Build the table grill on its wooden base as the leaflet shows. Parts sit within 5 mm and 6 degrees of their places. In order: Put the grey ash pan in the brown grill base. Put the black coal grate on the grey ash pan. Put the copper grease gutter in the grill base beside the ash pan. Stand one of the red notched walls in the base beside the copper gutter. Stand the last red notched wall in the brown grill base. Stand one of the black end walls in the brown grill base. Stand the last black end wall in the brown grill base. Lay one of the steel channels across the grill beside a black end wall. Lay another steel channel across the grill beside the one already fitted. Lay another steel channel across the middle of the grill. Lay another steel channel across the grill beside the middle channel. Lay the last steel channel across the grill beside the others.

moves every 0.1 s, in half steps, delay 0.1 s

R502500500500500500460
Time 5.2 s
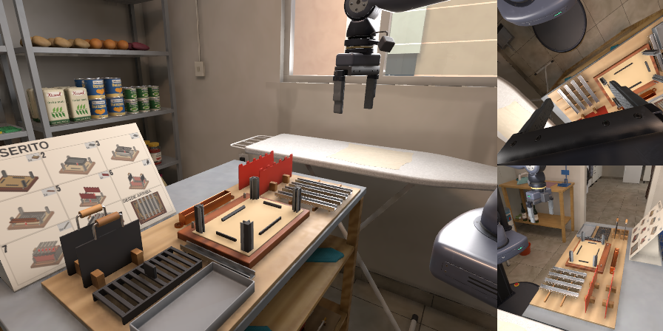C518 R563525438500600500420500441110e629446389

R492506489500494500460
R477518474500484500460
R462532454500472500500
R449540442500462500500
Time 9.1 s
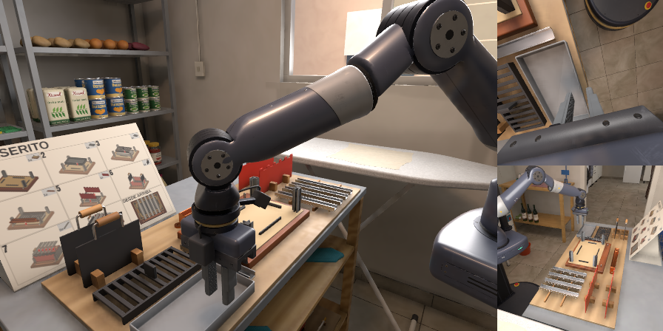C518 R487587349500600500582500442026e560490366

R500550502
R502566500
R502550500
R502520500
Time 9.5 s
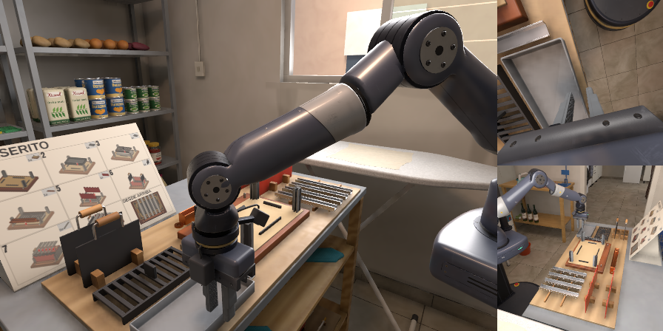C518 R487598349501600500582499442026e557496366

R502504502
hold
hold
hold
R502498500500500500474
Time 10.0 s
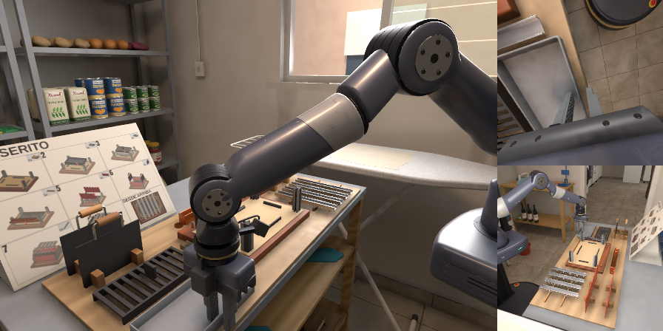C518 R487600349500600500582500442026e557496366

hold
hold
hold
hold
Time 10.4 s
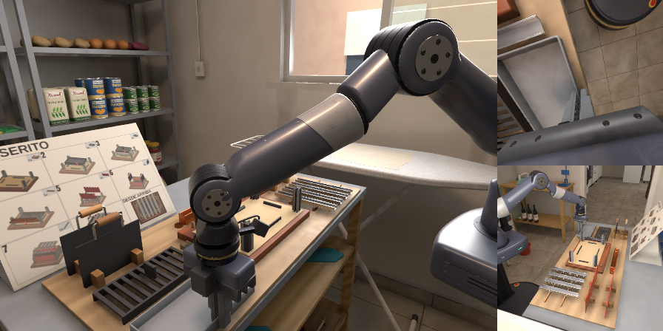C518 R487600349501600500581500442003e557496366

hold
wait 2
R502482502
R502464502
R500446502
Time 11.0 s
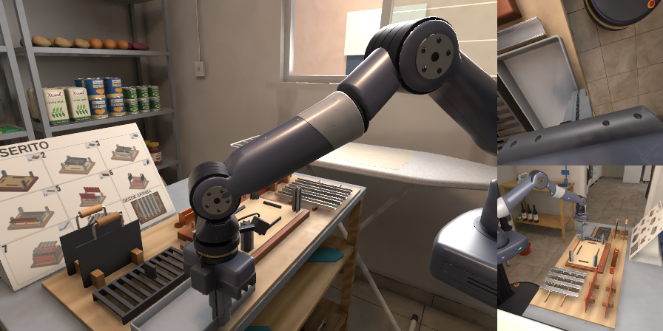C518 R487596349501600500582499442003e558494366

R503438504
R504428511
R508426523
R515430542
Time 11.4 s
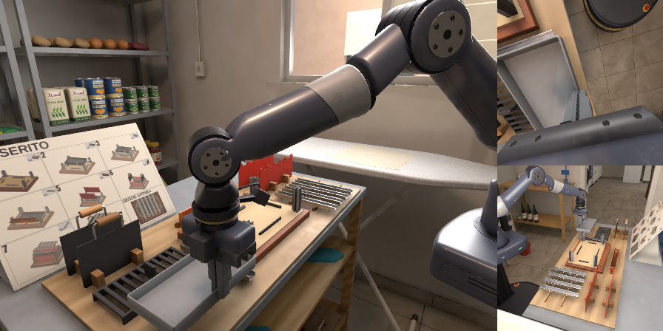C518 R487582352501600500581499442003e562487368

R520442559
R525456573
R529468582
R532480590
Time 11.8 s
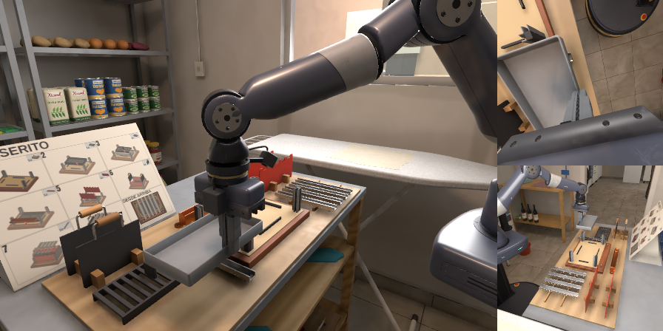C518 R492573367501600499582499442003e568477376

R533490594
R533494594
R533496596
R533498596
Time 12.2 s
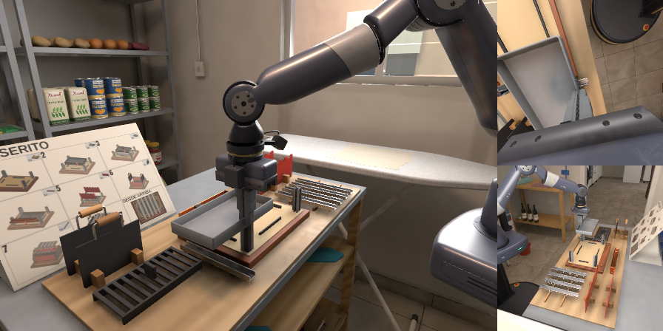C518 R499572388501600499582499442003e573471386

R535498595
R533498596
R533498596
R531498586
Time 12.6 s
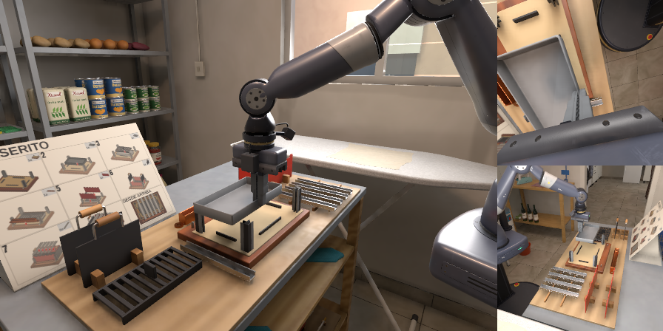C518 R506572409501600499582499442003e577469396

R528496576
R520498555
R514498532
R508498513
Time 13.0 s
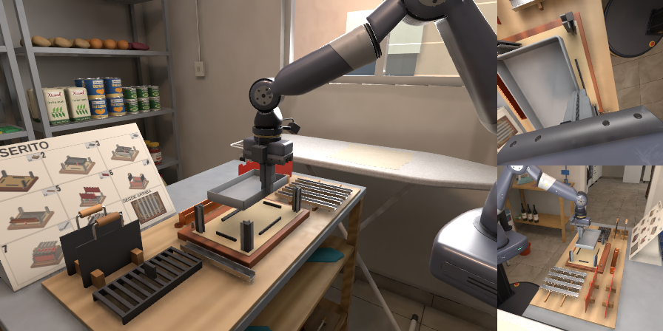C518 R510572421501600499582499442003e579468401

R503496504
hold
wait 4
R504496497
hold
